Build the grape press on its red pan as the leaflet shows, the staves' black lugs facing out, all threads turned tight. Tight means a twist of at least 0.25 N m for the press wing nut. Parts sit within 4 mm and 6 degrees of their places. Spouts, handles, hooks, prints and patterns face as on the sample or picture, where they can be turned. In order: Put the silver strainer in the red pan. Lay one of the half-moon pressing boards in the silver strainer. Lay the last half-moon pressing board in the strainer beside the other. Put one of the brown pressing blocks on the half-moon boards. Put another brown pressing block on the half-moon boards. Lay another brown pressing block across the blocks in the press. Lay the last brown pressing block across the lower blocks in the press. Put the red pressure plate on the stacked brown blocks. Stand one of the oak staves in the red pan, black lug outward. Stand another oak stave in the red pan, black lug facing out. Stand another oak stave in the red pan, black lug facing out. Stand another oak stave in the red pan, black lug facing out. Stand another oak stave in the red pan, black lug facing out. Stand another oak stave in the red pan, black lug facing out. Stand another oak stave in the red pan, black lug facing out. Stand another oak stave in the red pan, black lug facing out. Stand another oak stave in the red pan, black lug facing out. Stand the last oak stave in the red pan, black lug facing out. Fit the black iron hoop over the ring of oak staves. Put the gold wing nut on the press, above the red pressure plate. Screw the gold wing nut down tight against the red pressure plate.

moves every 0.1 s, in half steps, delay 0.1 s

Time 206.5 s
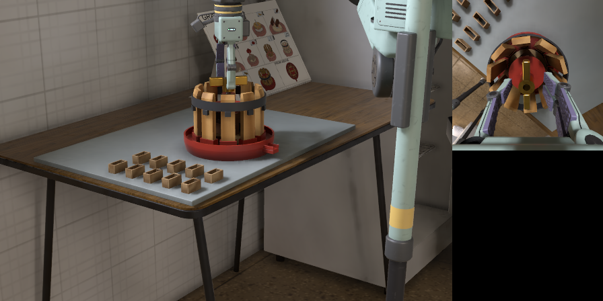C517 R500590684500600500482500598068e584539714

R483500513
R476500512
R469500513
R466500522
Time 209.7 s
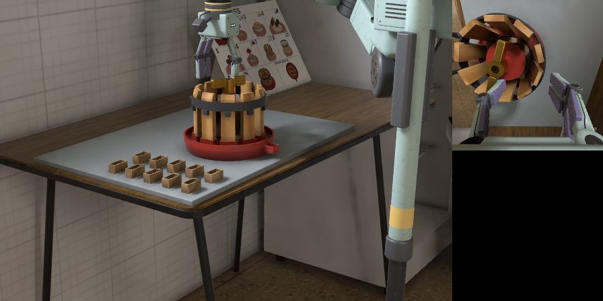C517 R496590694500600500417500555082e581548717

R510500441498474500500
R491500437498474498500
R474500443500474498500
R457500454500474500500
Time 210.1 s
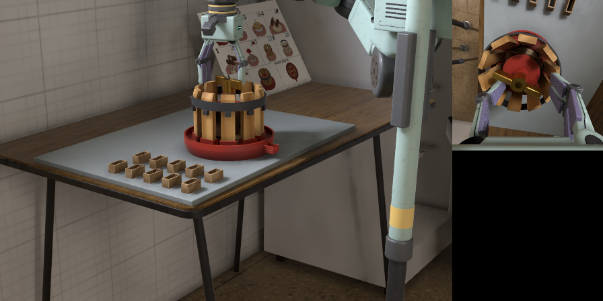C517 R495590682500600500407500538082e576548717

R449500469498474500500
R446500486498474500500
R447500503500474500500
R456500521500474502500
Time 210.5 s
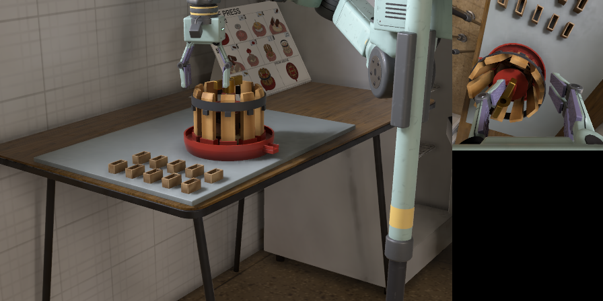C517 R484590678501600500402501519082e564549714

R470500533500476502500
R490500543500476502500e508498501
R507500542502474500500e526484503
R526500535502474500500e537488507
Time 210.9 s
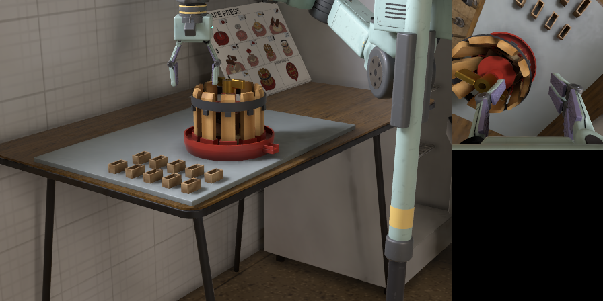C517 R481590686500600500400500500082e565548714

R539500523500476500500
R549500509500476500500
R554500491500476500500
R550500470500478500500
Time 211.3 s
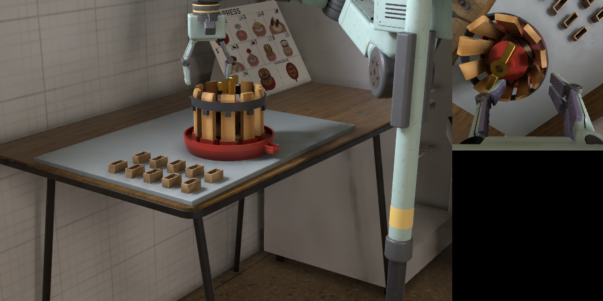C517 R491590688500600500402500482081e574549717

R542500457500478500500
R526500446500478498500
R508500441498478498500
R490500441498480500500
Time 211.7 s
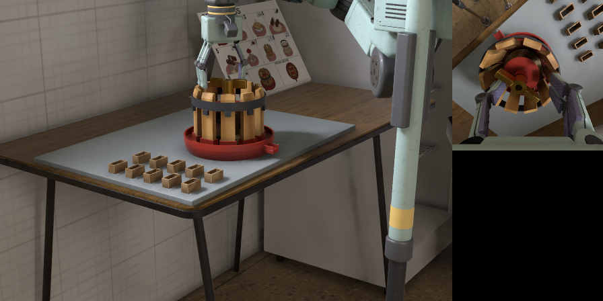C517 R496590678500600500406500466082e575549717

R475500447498480500500
R462500463500480500500
R453500479500482500500
R453500500500484500500
